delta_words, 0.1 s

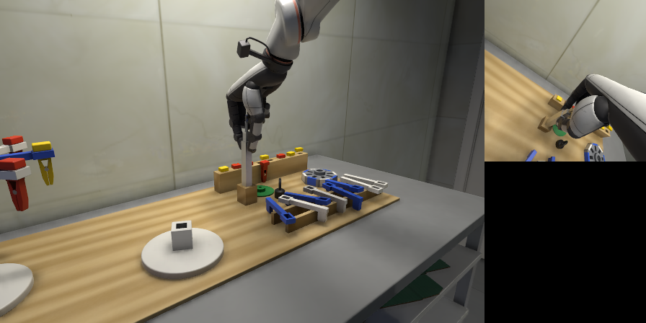R 8 165 713, 0 100 0, -58 0 82, 4, tips 21 48 177, 22 84 178, 9 62 105, -14 57 93, -30 56 84. Base. Camera 329, 0 29 96, 100 2 0

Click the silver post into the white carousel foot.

R right 0 close 4t504534485i506467485m500500495r500500497l501500497 B500500500
